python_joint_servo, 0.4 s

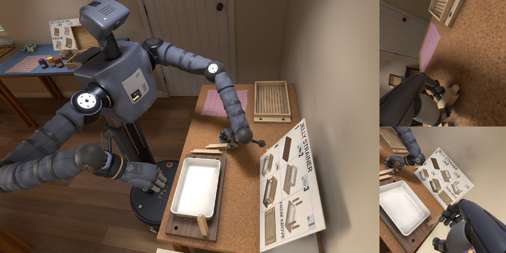R joints 51 90 -37 119 100 -65 -5, 441 -350 310, 0 1 -100, 82 57 1, 34, tips 15 22 124, 21 72 125, 4 71 125, -12 72 122, -28 74 109. L joints 81 2 -125 50 114 -102 147, 480 110 25, -44 -18 -88, 37 -93 0, 17, tips 16 -32 124, 21 -64 125, 4 -64 125, -13 -59 121, -27 -61 109. Torso joints 732. Base. Camera 822 -583 917, -45 57 -68, 86 49 -16
right.servo_j([0.889, 1.571, -0.648, 2.076, 1.746, -1.132, -0.089])
right.gripper.move(0.034)
right.move_thumb(0.015, 0.022, 0.124)
right.move_index(0.021, 0.072, 0.125)
right.move_middle(0.004, 0.071, 0.125)
right.move_ring(-0.012, 0.072, 0.122)
right.move_little(-0.028, 0.074, 0.109)
left.servo_j([1.409, 0.029, -2.190, 0.869, 1.997, -1.773, 2.560])
left.gripper.move(0.017)
left.move_thumb(0.016, -0.032, 0.124)
left.move_index(0.021, -0.064, 0.125)
left.move_middle(0.004, -0.064, 0.125)
left.move_ring(-0.013, -0.059, 0.121)
left.move_little(-0.027, -0.061, 0.109)
torso.move(0.732)
base.move(0.000, 0.000, 0.000)

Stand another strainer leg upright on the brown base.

right.servo_j([0.889, 1.570, -0.648, 2.076, 1.746, -1.133, -0.088])
left.servo_j([1.555, 0.048, -2.208, 1.032, 1.974, -1.758, 2.467])
left.gripper.move(0.002)
left.move_thumb(0.016, -0.050, 0.118)
left.move_index(0.020, -0.052, 0.121)
left.move_middle(0.004, -0.059, 0.123)
left.move_ring(-0.013, -0.056, 0.120)
